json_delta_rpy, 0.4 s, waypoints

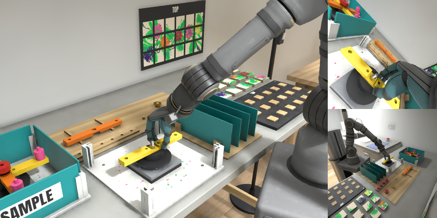R 436 111 59, 2 3 -100, 95 -32 0, 20, tips 13 22 105, 21 54 105, 6 54 105. Base. Camera 133 714 478, 39 -81 -43, -90 -43 0

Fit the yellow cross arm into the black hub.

{"arm": {"position": {"x": -0.2, "y": 0.1, "z": -0.8}, "rotation": {"roll": 0.0, "pitch": 0.1, "yaw": -0.5}, "grip": 0.34, "thumb": {"thumb_x": 0.0, "thumb_y": -4.8, "thumb_z": 0.1}, "index": {"index_x": -0.1, "index_y": 5.4, "index_z": -0.1}, "middle": {"middle_x": -0.1, "middle_y": 6.0, "middle_z": 0.1}}, "base": {"forward": 0.2, "left": 0.2, "turn_left": -0.1}}
